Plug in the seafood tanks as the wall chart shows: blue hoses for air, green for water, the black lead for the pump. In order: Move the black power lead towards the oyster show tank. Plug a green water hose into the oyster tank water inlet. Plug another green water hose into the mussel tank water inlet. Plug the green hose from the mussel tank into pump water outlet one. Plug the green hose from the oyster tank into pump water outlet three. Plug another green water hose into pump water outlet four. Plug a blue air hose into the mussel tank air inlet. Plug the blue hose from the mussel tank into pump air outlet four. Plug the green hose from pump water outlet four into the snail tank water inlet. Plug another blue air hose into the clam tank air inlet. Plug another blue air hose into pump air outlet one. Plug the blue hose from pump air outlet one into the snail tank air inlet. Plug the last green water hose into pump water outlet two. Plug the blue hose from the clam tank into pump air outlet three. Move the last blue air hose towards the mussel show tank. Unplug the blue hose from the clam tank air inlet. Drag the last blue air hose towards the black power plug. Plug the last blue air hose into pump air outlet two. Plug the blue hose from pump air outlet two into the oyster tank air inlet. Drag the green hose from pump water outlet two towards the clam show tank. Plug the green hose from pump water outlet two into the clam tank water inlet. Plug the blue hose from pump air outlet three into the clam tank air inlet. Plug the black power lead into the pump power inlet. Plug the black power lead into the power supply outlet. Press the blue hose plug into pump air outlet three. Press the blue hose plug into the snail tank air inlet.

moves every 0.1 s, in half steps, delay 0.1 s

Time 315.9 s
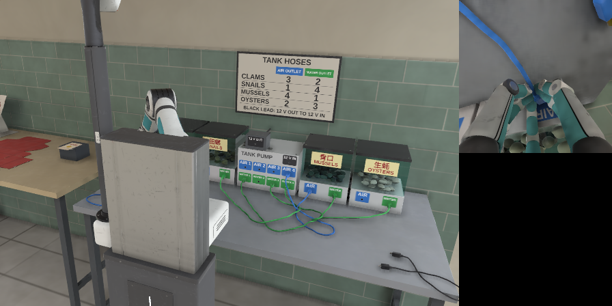C520 R420679682517590541505458590010t500486645i510493644m514503644r489503643l494493642e442572575

R508504522
R510502519
hold
hold
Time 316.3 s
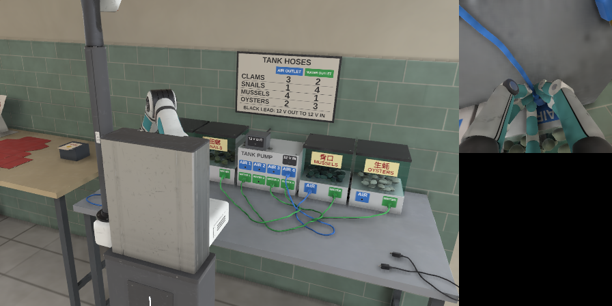C520 R420680683517589542505457590010t500486645i510493644m513503644r489503643l494493642e442573575

R506500508t500512493i486508490m488491490r511492491l509507494
R503500500t500499498i500503497m497502497r502503498l495502500
R503500497t500485500i516498501m507515501r492517502l480497504
R501498496t500480501i522496502m510520502r489521503l475495505
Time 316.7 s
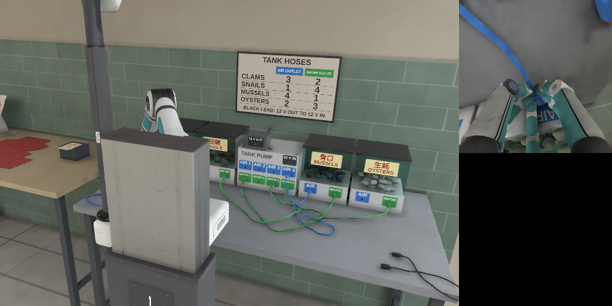C520 R420680682517589542505457590012t500486645i511493644m514505644r488504643l493494641e442572574

R499494486t500481502i522496503m510521503r491518503l479496505
R496488483t500492501i512497502m502515502r491519504
R496482483495500503500i504499501m498507501r493517503
R493476484489500504500m497502500r496515502
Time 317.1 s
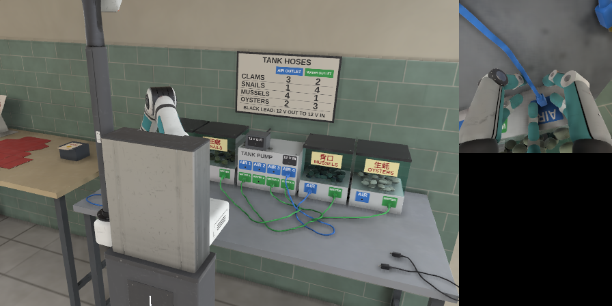C520 R419680680517589542505456590049t500465646i532490646m523526646r480520645l470490646e441569573

R491466482484500507500m499499500r498512502l499500500
R487458481479500509500r499509501
R487458484481500507500r501501500
R489468488485500506500r502494499
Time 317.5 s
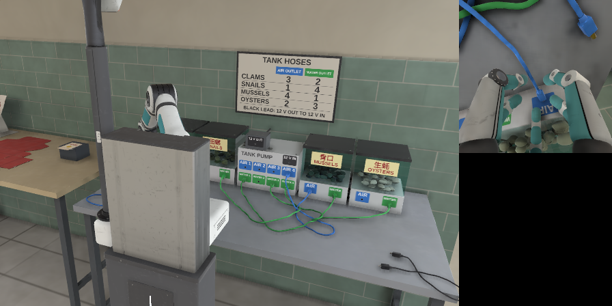C520 R417674676513594532507467594058t500466646i533490647m520528646r477535647l468490647e443567572

R495482493492500504500r503492499
hold
hold
hold
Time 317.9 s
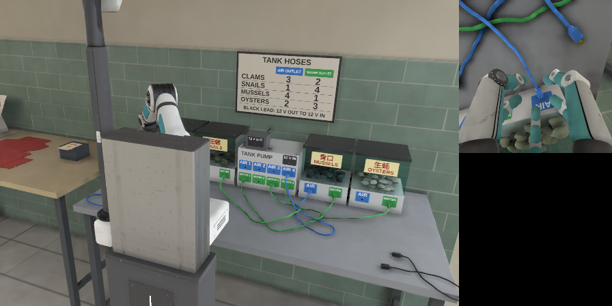C520 R416670675510596526508473596053t500466646i533490647m520527646r479529646l468490647e443567572

R506506502504500498500t500503500i496501500m498498500r501498500l503501500
R511516509511500496500t500505500i495501500m497497500r502496500l504501500
R515526513518500494500m497497500r502496500
R517530514521498494500t500501500i497501499m499498500r501498500l503501499
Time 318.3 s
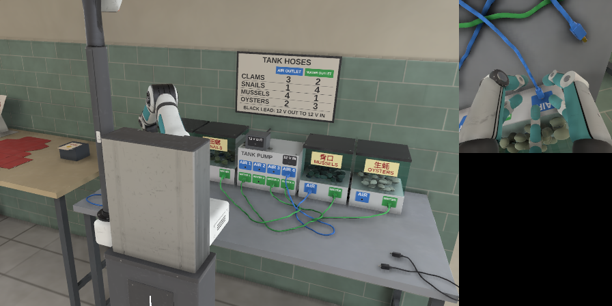C520 R417672676512595529507470595048t500468646i530490647m519526646r481526646l470490647e443567572

R512530510518498494500t500506498i490504496m495492497r506492497l510503496
R506524508511500496500t500501500i499500500m500499500r501500500l501500500
R502516504t500505498i493502497m496494497r505494497l507502497
R503510500503500500500t500498501i504499502m502503502r498503502l496499502
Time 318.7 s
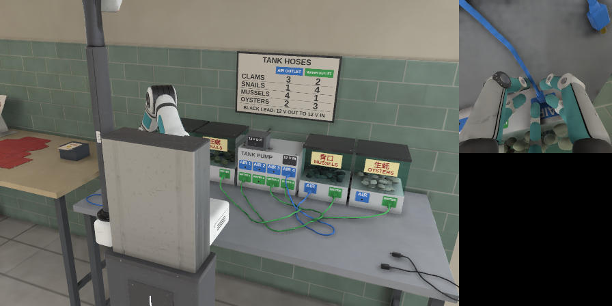C520 R419678680515590540505459591036t500473645i523492645m515521645r485521645l477492645e442569573

hold
R501498498
hold
Rt500501500i499500500m499499500r501500500l501500500
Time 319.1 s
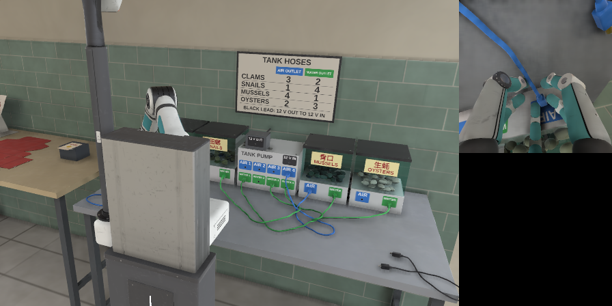C520 R419680680515590541505458590040t500471646i527492647m517523647r484522646l473491646e442569573

Rt500505500i495501500m497495500r503497500l505502500
R501498498t500508500i492502500m495493500r505494500l508503500
Rt500510500i489503500m493491500r506492500l510503500
Rt500511500i489504500m496495500r507491500l511503500
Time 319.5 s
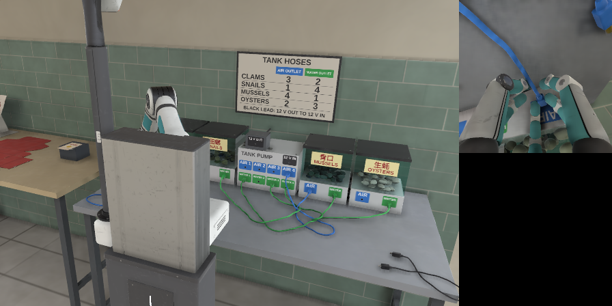C520 R419680680515590541505458590030t500477646i522493647m514519647r486518647l478493647e442569573

Rt500501500i498501499m497497498r502499499l502501499
Rt500507497i490504495m490488493r509490494l510504495
Rt500512493i483506489m484480487r514484488l517506489
Rt500516491i478507486m482477484r517480485l521507487
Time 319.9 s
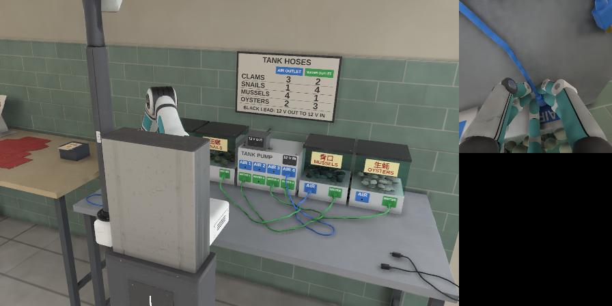C520 R419680680515590541505458590019t500485645i513496645m513515647r487512646l488496644e442570573

Rl515505490
Rt500510494i482504489l513504492
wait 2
R500492500501500498500
R499488502504500498500
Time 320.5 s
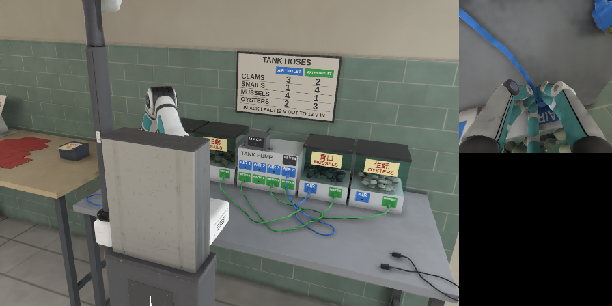C520 R419680680515590541505458590012t500489643i511498644m512510646r488508645l493498642e442569573

R500488503
R503490505
R505492509
R506492515
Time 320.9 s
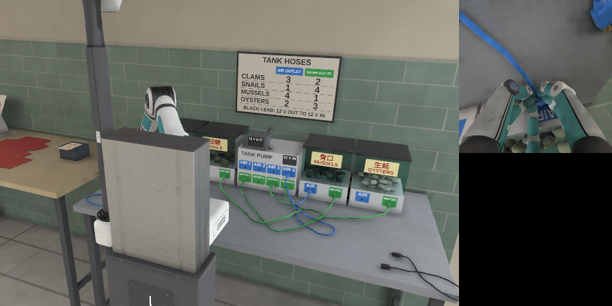C520 R419679680516589542505457590011t500489643i511497644m513509646r488507645l493497642e442569573

R506492518
R509492521
R509492523m483487487
R511492525i483508488
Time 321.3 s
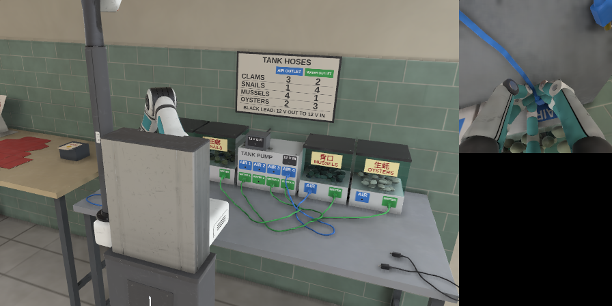C520 R419679681516589542505457590010t500487644i510494644m513507645r488505644l494495642e442571574

R511492525t500513493r516491489l512508491
hold
hold
hold
